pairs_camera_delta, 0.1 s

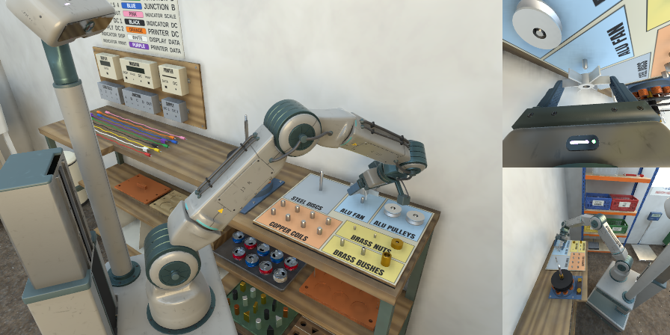R 346 61 1084, -22 38 90, -93 21 -31, 89. Base. Camera 668, -4 -87 -49

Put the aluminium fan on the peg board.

position x=+0 y=+5 z=+2 rotation rx=+0.0 ry=+0.1 rz=-0.1 grip=-13 | base forward=+0 left=+0 turn_left=+0.0
